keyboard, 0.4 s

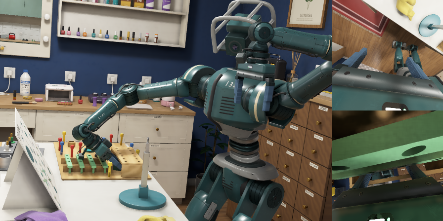R -149 569 1820, 74 63 23, -30 0 96, 90. L 273 185 1308, 0 100 0, -55 0 83, 110. Base. Camera 603, 2 17 98, 100 -10 0

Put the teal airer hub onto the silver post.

R> d7 f5 w2
